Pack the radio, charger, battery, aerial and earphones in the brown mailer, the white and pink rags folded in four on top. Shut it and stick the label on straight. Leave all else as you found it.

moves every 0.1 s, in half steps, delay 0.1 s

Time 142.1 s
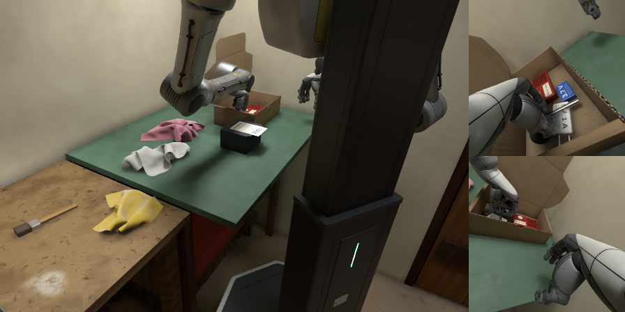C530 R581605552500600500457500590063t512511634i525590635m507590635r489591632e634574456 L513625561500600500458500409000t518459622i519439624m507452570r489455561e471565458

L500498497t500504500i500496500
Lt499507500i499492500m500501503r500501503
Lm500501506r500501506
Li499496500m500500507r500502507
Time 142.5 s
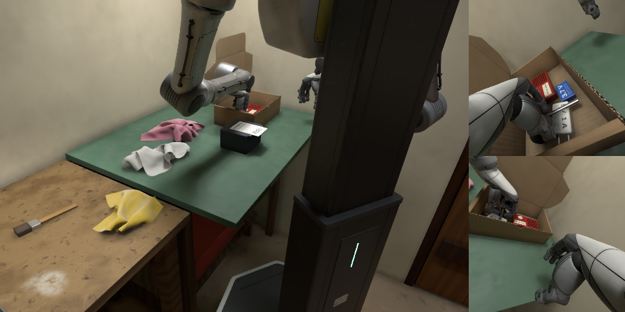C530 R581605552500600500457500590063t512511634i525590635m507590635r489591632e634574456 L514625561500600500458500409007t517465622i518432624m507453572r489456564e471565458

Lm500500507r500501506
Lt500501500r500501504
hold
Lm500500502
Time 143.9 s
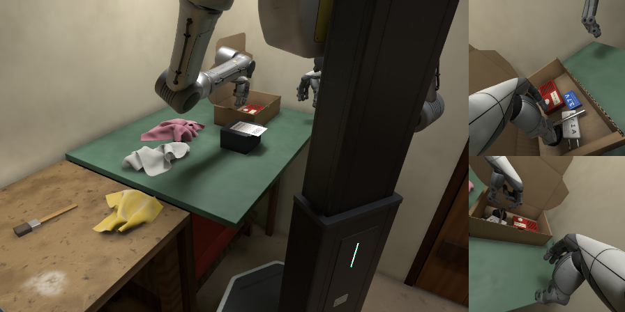C530 R579602552499600500457500590063t512511634i525590635m507590635r489591632e633574457 L513607561500600500458500409009t517467622i518431624m507453580r489457571e466563459

R493486499 L487424479500498500500
R493486499 L476448465499486501500e476500479
R491486497 L466472449499476501500
R491486497 L459486437500470500500
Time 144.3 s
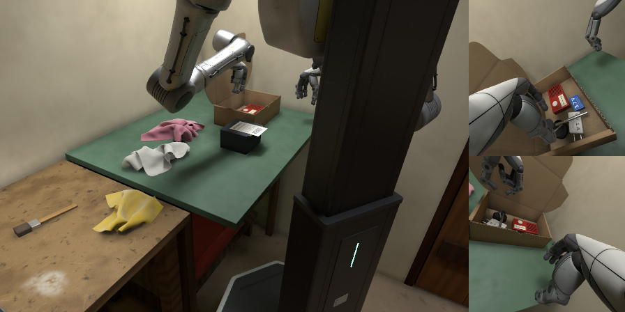C530 R578600552500600500457500590063t512511634i525590635m507590635r489591632e632575458 L510596556499600500465500406009t517467622i518431624m507453580r489457571e462563457

R491486497 L456492428500470500500
R491486497 L454494427499470501500
R492486500 L454496430499470501500
R492486500 L454496430500470500500
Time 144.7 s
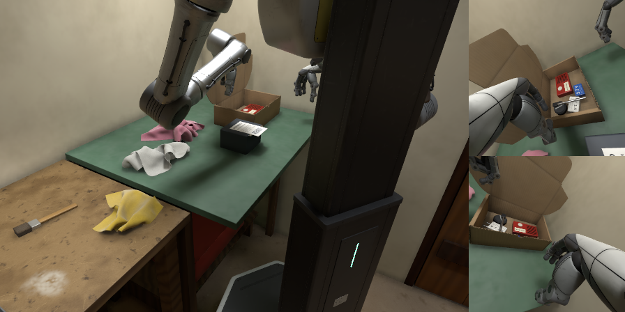C530 R576597552500600500457500590063t512511634i525590635m507590635r489591632e630575460 L499594539500600501490501401009t517467622i518431624m507453580r489457571e461569437

R493486499 L454496427499470501500
R491486497 L454494427499470501500
R491486497 L456496428499472501500
R493488499 L458496434499474501500
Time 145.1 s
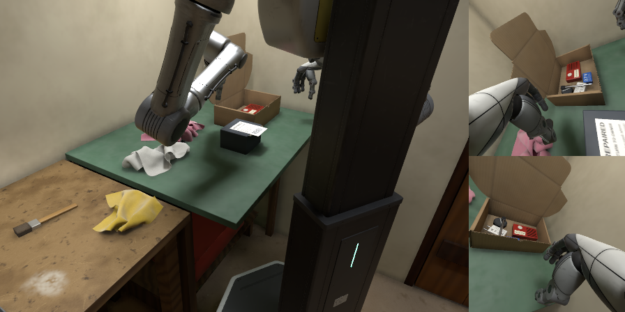C530 R574594552500600500457500590063t512511634i525590635m507590635r489591632e629576462 L489593524500600501512501401009t517467622i518431624m507453580r489457571e463572421

R494490500 L463496444499476501500
R496492499 L474498458499482501500
R499494499 L481500470499488501500
R500496500 L490498485
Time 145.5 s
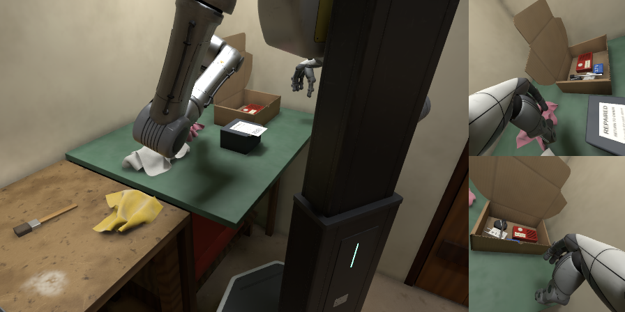C530 R573592552500600500457500590063t512511634i525590635m507590635r489591632e628576463 L482592514499600501526501403009t517467622i518431624m507453580r489457571e464572411

hold
L501500499
hold
hold
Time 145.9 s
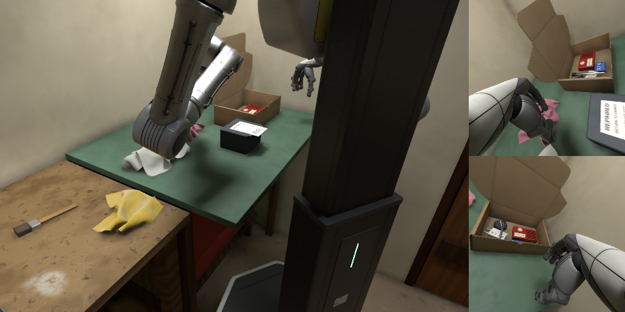C530 R573592553500600500457500590063t512511634i525590635m507590635r489591632e628576463 L482592514499600500526500403009t517467622i518431624m507453580r489457571e464572411

hold
hold
L503500497
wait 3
B499500503
